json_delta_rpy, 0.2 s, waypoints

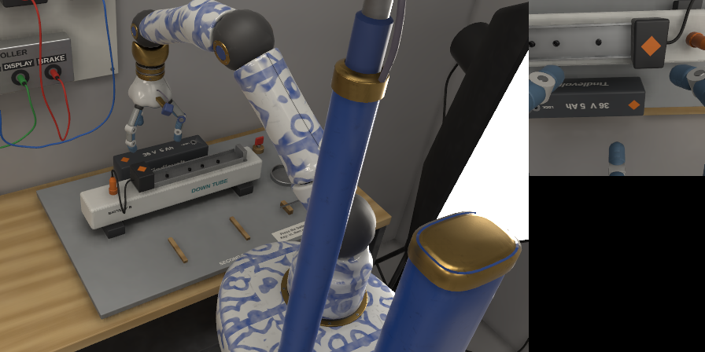R 574 133 1026, 0 1 -100, 48 88 0, 104, tips 0 -60 147, 52 30 147, -52 30 147. Base. Camera -475 548 1797, 65 -46 -61, -50 -86 11

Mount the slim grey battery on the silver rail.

{"arm": {"position": {"x": 12.9, "y": -23.2, "z": 3.0}, "rotation": {"roll": -0.2, "pitch": -0.1, "yaw": -26.9}, "thumb": {"thumb_x": 0.0, "thumb_y": -0.2, "thumb_z": 0.0}, "index": {"index_x": -0.3, "index_y": -0.3, "index_z": -0.3}, "middle": {"middle_x": 0.5, "middle_y": -0.5, "middle_z": -0.1}}, "base": {"forward": -0.3, "left": 0.3, "turn_left": 0.0}}
